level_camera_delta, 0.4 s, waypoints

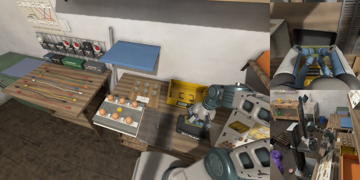R 368 602 294, 1 100 1, -46 0 89, 18, tips 0 -18 156, 19 0 156, 0 18 156, -18 0 156. Base. Head 18 48. Camera 1548, 0 74 67, 100 0 0

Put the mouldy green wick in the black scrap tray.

R493508473499500501485t500508496i487500494m500488494r513500494 B500500500 E499500
